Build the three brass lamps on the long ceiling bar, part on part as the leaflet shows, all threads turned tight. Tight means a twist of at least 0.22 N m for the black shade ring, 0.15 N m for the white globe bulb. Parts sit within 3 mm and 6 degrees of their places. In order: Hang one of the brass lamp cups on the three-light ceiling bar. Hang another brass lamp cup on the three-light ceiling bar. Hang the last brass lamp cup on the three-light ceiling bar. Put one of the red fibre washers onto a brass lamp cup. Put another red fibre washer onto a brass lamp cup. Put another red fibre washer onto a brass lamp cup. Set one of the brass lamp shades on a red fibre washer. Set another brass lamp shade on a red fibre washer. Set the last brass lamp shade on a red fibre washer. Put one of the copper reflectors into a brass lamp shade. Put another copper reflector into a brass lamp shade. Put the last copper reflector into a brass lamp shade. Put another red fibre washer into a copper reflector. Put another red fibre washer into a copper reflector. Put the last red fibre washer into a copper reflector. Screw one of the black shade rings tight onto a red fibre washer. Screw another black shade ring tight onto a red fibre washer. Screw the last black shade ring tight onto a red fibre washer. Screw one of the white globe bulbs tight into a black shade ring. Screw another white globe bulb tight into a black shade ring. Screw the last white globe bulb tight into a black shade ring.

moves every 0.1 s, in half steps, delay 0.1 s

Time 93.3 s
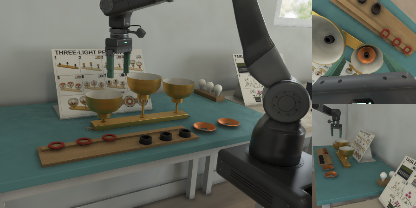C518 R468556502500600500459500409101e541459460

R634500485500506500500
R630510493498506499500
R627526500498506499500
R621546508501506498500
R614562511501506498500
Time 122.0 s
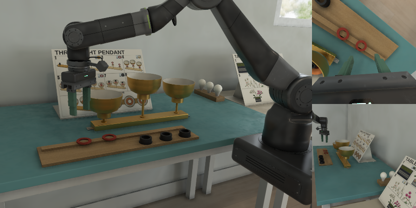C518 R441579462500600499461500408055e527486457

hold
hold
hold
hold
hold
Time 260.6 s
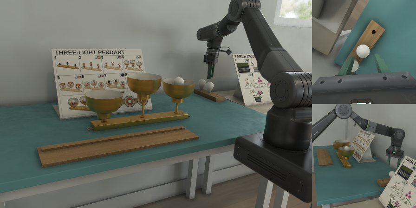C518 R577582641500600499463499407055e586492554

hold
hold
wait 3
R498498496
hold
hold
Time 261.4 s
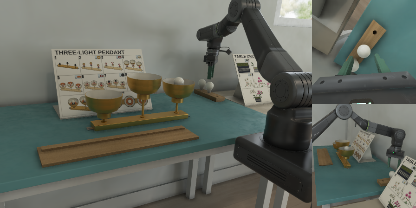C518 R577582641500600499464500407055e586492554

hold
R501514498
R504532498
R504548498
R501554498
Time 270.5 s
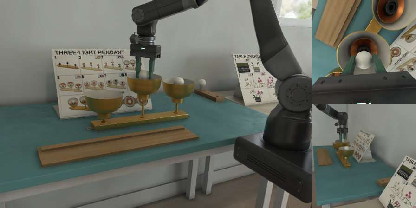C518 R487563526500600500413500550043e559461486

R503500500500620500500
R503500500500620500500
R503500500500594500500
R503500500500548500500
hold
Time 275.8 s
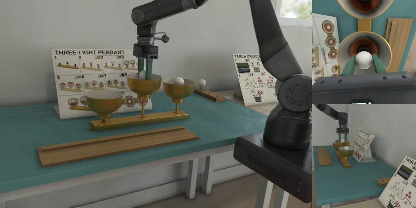C518 R488563526500600500547500411043e559461486

R503498500500622500497
R503498500500622500497
R503498500500622500500
R503498500502622501500
R503498500502622501500
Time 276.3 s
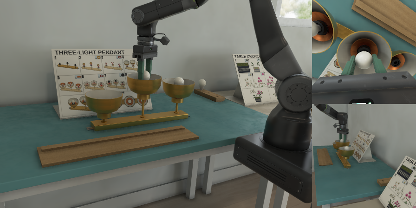C518 R488563526500600500441500419043e559461486

R503498500500622500500
R503498500500622500500
R503498500500620500500
R503498500500620500500
R503498500500622500500
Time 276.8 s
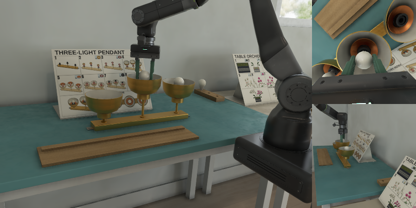C518 R487564526500600500402500518043e559461486

R503498500500622500497
R503498500500622500500
R503498500500622500497
R503498500500614500497
R503498500500572500497
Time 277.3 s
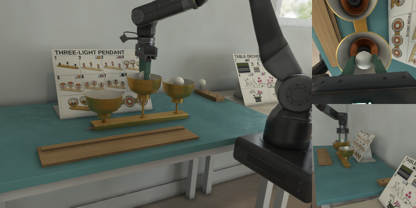C518 R487564526500600500462500593043e559461486

R503498500500528500497
R503498500500504500497
R503498500500500500497
R503498500500500500497
R503498500500500500497
R503498500500500500497
R503498500500500500497
R503498500500500500497
R503498500500500500497
R503498500500500500497
R504498501500500500497
R507498500500500500497
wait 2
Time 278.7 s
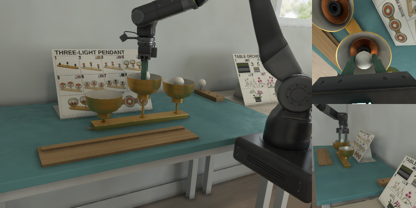C518 R487564526500600500505500600043e559461486

R507498500500500500510
R507498500500500500508
hold
hold
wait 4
R501498498500472500500
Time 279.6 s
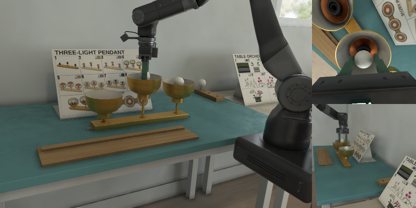C518 R488564526500600500505500600051e559461486

R500498500500426500500
R501498498500392500500
R501500498500380500500
R503500500500378500500
R503498500500378500500
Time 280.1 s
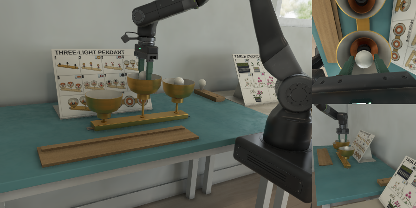C518 R488564526500600500441500580051e559461486

R503498500500378500500
R503498500500378500500
R503498500500378500500
R503498500500380500500
R503498500500380500500
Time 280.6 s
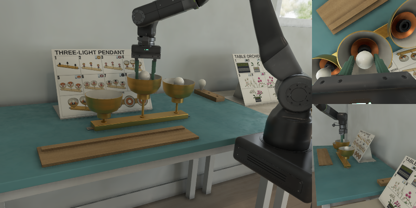C518 R488564526500600500400500493051e559461486

R503498500500378500500
R503498500500378500500
R503498500500378500500
R503498500500378500500
R503498500500378500500
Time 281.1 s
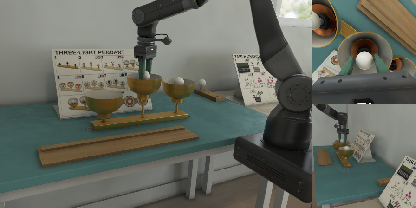C518 R488564526500600500473500404051e559461486

R503498500500380500500
R503498500500380500500
R503498500500378500500
R503498500500378500500
R503498500500378500500
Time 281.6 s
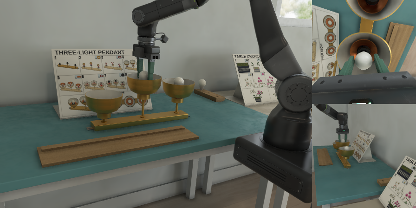C518 R488564526500600500575500433051e559461486

R503498500500378500500
R503498500500406500497
R503500500500454500497
R503500500500488500497
R503498500502498501497
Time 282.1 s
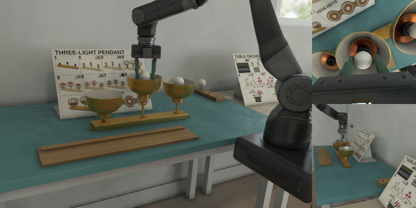C518 R488564526501600500599499513051e559461486

R503498500500500503497
R503498500499500502497
R504498501500500500497
R506498499501502498497
R506498499500502500497
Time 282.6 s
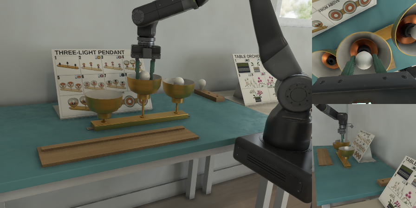C518 R487564526500600500599500516044e559461486

hold
R507498500498526499497
R507498500498574499497
R507498500501610498497
R507498500501622498497
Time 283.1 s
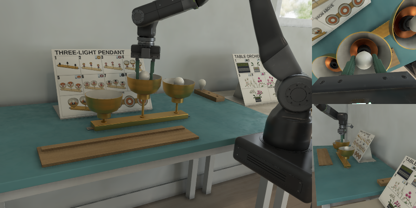C518 R487564526499600499600501492043e559461486

R507498500500624500497
R506498499498624499497
R507498500498624499500
R507498500500624500497
R507498500498624499497
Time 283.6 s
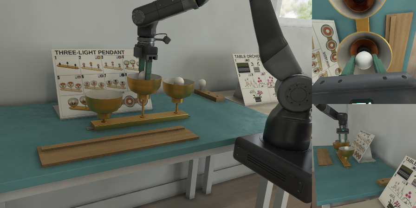C518 R488564526499600500537500407043e559461486

R507498500498624499497
R506498499498624499500
R506498499498624499500
R506498502500624500500
R506498502500624500500
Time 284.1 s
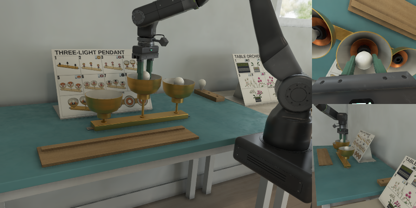C518 R488564526500600500433500426043e559461486

R506498502500624500500
R506498502500624500500
R506498502500624500500
R506498502500624500500
R506498502500622500500
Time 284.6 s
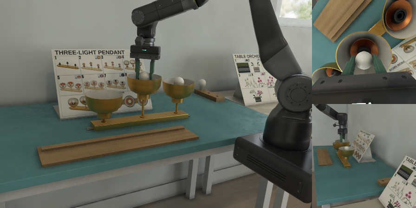C518 R487564526500600500404500528043e559461486

R506498502500622500497
R506498502500624500497
R507498500500624500497
R507498500500598500497
R507498500500550500500
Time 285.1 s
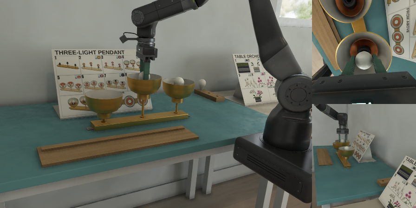C518 R487564526500600500472500596043e558461486

hold
hold
R507498500501502498497
R507498500501502498497
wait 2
R507498500500502500508
hold
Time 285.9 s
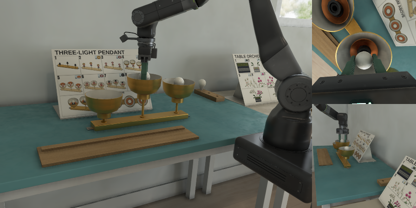C518 R487564526500600500504500600043e559461486

hold
hold
R503498500501476498500
R501498498501430498500
R501498498500398500500
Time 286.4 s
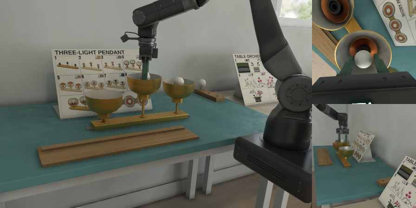C518 R488564526500600500498500600051e559461486

R503498500500390500500
R503498500500388500500
R503498500500388500500
R503498500500388500500
R503498500500388500500
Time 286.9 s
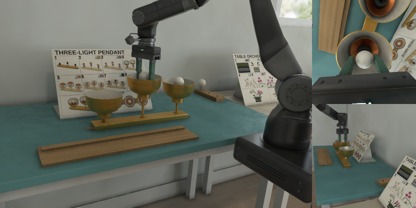C518 R488564526500600500416500554051e559461486

R503498500500386500500
R503498500500386500500
R503498500500388500500
R503498500500388500500
R503498500500388500500
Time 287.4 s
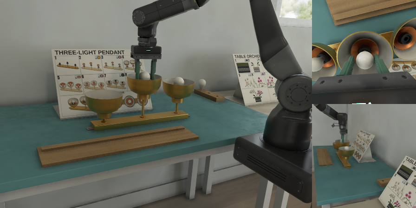C518 R488564526500600500411500455051e559461486

R503498500500388500500
R503498500500388500500
R503498500500388500500
R503498500500388500500
R502498501500386500500
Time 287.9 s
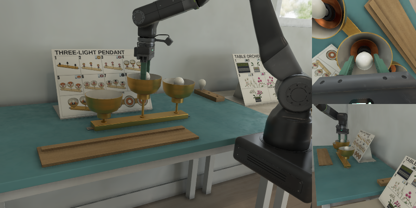C518 R488564526500600500493500400051e559461486

R502498501500386500500
R503498500500388500500
R503498500502412501497
R503498500502456501497
R503498500500488500497
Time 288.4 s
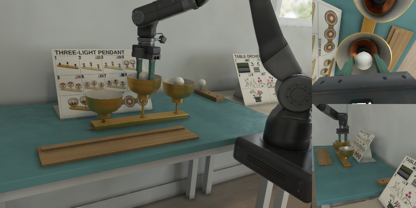C518 R488564526500600500578500438051e559461486

R503498500500500500497
R503500500500502500497
R503498500500500500497
R504498498500500500497
R504498498500500500497
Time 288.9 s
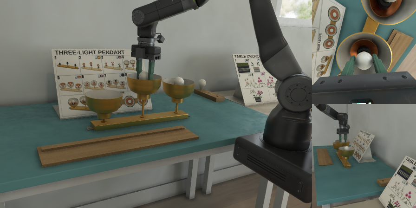C518 R488564526500600500582500442044e559461486

hold
R504498498500500500497
R504498498500526500497
R504500498500574500497
R504500498500606500497
R504500498500618500497
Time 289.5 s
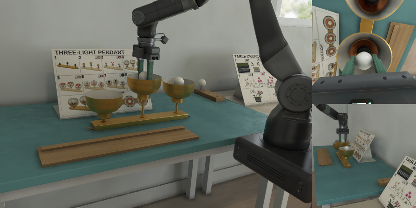C518 R488564526500600500557500418043e559461486

R504500498500618500497
R503500500500618500497
R503500500500620500497
R503500500500620500497
R503500502500618500500
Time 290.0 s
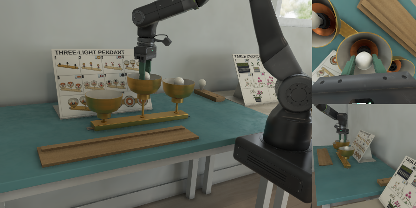C518 R488564526500600500454500411043e559461486

R503500502500618500500
R503500502500620500500
R505500504500620500500
R505500504500618500500
R505500504500618500500
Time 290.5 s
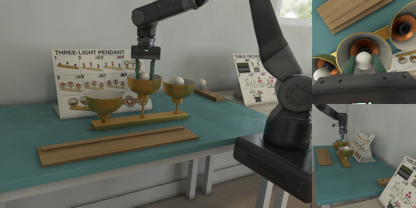C518 R488565526500600500401500489043e559461486

R506500505500618500500
R508500503501620498500
R508500503501608498500
R509500502501584498500
R507500500500562500500
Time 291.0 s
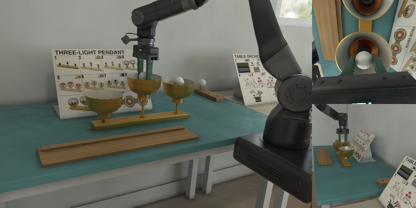C518 R488565526500600500446500584044e558461486

R506498499500544500500
R503498500500530500500
R501498498500520500500
R501498498500512500500
hold
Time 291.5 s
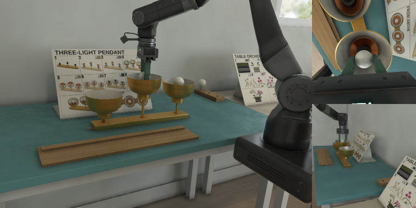C518 R488565526500600500473500596044e559461486

hold
R503498500500502500510
R503498500500502500507
hold
hold
R503496500
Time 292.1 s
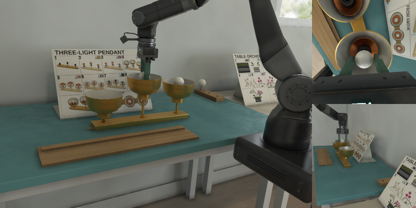C518 R488565526500600500475500597050e558461486

R503478500
R502458501
R507444508502496501500
R516440519502492501504
R533454542500482500500
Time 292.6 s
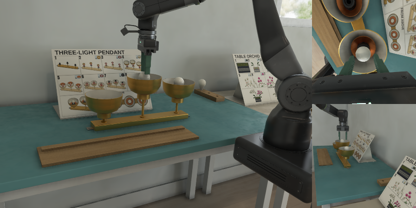C518 R489556527500600500473499596050e561459485

R545478566498472499500
R556500585500464500500
R564514595500460500500
R567522598500458500500
R566524599500456500500
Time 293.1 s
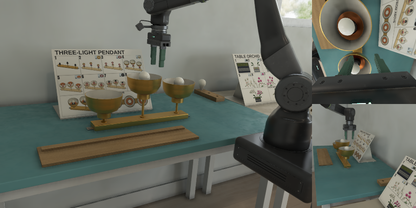C518 R500553545500600500449500586054e567458492

R567524598502456501500
R567524598503458500500
R567524598501458498500
R565524596500458500500
R567526598500458500500
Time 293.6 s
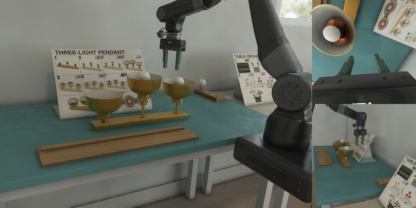C518 R516560572500600500420500560054e568462506

R567524598503458500500
R565524596503458500500
R565524596500456500500
R565524596500456500500
R564524598502458501500
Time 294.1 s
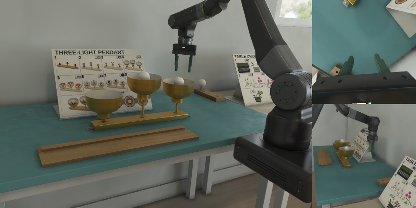C518 R535568601500600499402500521054e570470523

R565524596503458500500
R565526596501458498500
R565524596501458498500
R565524596500458500500
R565524596502458501500
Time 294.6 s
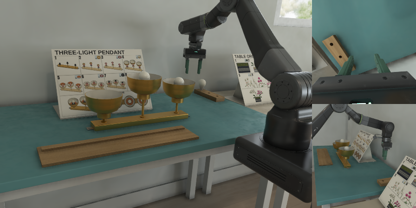C518 R551574628500600500402500482054e574483542

R564526595502458501500
R562522591501460498500
R555520584501462498500
R542516564502470501500
R529510542502480501500
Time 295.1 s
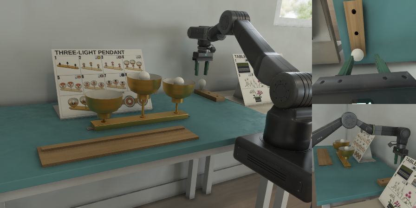C518 R567581653500600499414500448054e579506561

R514502518
R505500504
hold
hold
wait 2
R495498496
